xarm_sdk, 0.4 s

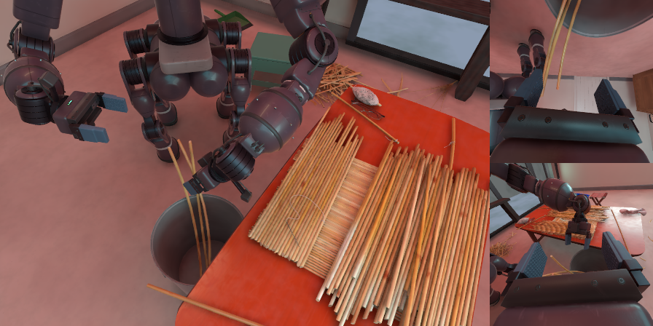R 616 -173 313, 32 94 -10, 95 -31 5, 94. L 680 8 126, -40 -47 -79, 66 -74 10, 88. Camera 1142 34 767, -60 12 -79, 18 98 1
right.set_servo_cartesian([616.0, -172.9, 312.8, 155.4, -83.6, 96.2])
right.set_gripper_position(850)
left.set_servo_cartesian([679.6, 7.8, 125.9, 172.6, 37.5, 37.1])
left.set_gripper_position(798)

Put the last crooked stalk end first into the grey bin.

right.set_servo_cartesian([616.0, -172.6, 312.8, 155.5, -83.6, 96.1])
left.set_servo_cartesian([687.3, 35.9, 159.9, 172.7, 37.6, 37.0])
left.set_gripper_position(850)
